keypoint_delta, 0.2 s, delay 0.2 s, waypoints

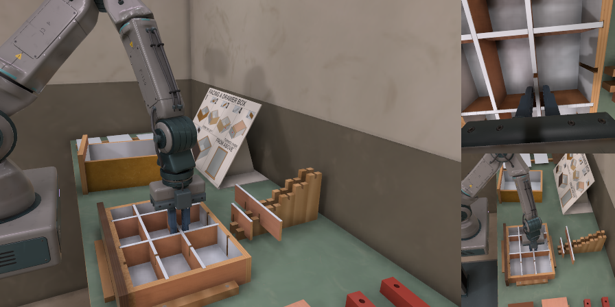R -109 407 656, 0 100 1, 90 0 44, 16. Base. Camera 1297, 0 32 95, 100 -1 0

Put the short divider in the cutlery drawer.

R500479501499500498499501498 B500500499
